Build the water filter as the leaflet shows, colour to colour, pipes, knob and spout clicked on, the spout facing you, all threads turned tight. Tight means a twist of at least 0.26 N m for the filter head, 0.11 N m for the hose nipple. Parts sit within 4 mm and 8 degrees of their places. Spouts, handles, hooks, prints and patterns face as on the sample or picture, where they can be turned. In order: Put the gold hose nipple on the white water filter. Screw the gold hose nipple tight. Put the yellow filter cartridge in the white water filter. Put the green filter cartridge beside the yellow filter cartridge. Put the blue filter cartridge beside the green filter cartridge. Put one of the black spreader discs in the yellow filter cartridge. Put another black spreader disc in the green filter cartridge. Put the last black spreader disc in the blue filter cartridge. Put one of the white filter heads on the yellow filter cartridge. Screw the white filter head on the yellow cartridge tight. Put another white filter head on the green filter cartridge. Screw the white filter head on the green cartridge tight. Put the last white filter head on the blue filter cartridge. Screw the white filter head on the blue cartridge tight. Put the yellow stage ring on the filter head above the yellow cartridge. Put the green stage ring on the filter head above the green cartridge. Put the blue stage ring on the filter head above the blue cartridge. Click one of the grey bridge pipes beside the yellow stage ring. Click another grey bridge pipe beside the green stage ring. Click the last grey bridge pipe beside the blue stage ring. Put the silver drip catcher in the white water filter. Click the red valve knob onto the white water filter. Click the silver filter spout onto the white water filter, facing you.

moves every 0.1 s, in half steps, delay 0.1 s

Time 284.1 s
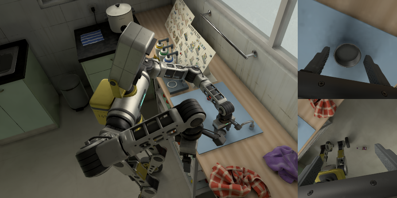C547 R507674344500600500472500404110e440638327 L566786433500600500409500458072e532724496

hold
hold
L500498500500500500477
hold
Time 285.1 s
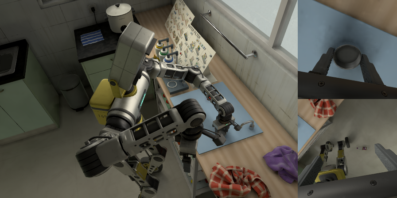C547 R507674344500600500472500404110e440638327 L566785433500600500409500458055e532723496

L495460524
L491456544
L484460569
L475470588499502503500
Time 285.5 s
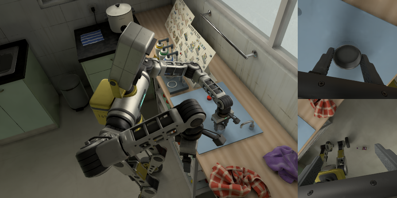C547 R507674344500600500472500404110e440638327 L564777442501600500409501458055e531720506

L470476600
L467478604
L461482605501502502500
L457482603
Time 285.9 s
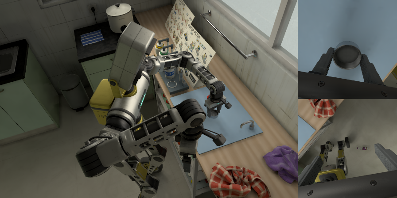C547 R507674344500600500472500404110e440638327 L557772464500600500409500459055e522715527

L456482601500502500500
L454480600
L448480599500502500500
L445480596
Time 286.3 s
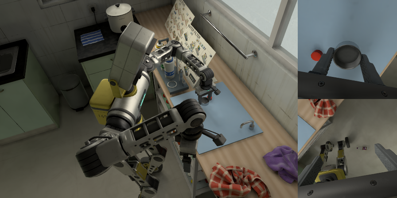C547 R507674344500600500472500404110e440638327 L547768486500600499408500461055e505705546

L444480595501502502500
L441480594
L437480591
L433480589500502500500
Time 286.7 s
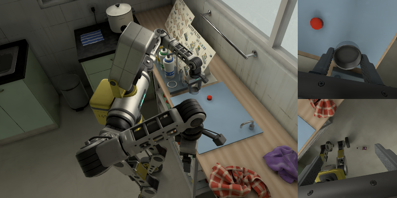C547 R507674344500600500472500404110e440638327 L534763507500600499408500462055e485689556

L432478587
L430478586501502502500e392428497
L426480584e391436486
L427486581e399444477
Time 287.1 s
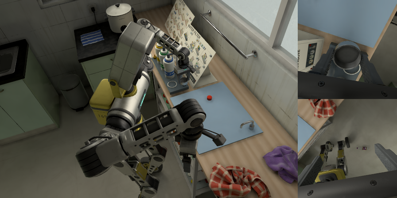C547 R507674344500600500472500404110e440638327 L518759525500600499407500463055e461673556

L432502571502502499500e419458475
L442522559
L458544540501502502500
L474558527
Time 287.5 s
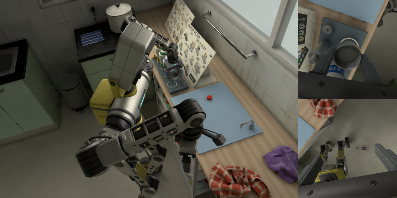C547 R507674344500600500472500404110e440638327 L506763538500600500407500464055e449666552

L488554511
L496540505
L500522500
hold
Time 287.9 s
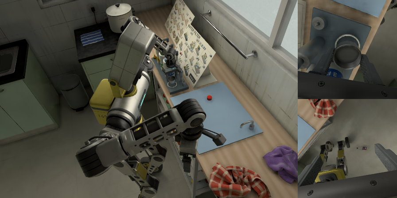C547 R507674344500600500472500404110e440638327 L504772540500600500407499464055e453668554

hold
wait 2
L500512500
L498528501
L498536501
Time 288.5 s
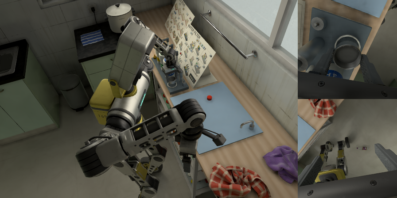C547 R507674344500600500472500404110e440638327 L504774540500600500407500464055e455670554

L500534500
L500524500e508516507
L500514500
L500506500
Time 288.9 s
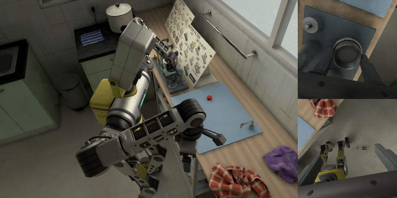C547 R507674344500600500472500404110e440638327 L504780540500600500407500464055e458673556

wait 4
L498500501
hold
L498500501
hold
hold
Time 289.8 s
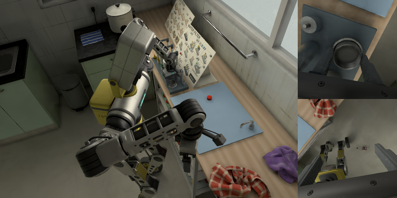C547 R507674344500600500472500404110e440638327 L504781540500600500407500464055e458673556

L500500500500500500511
hold
hold
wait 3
L500490500
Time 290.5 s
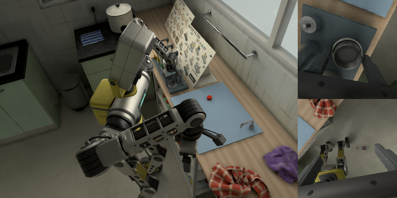C547 R507674344500600500472500404110e440638327 L504781540500600500407500464066e458673556

L500474500
L500450500
L500430500
L503412498
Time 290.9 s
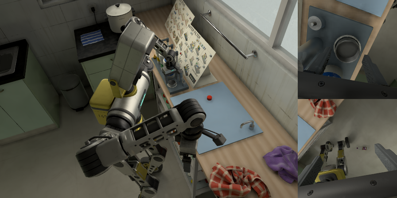C547 R507674344500600500472500404110e440638327 L504771540500600500407500464066e452668553

L509404495500498500500e450472478
L522416485500496500500
L539438475500494500500
L560472463498492501500
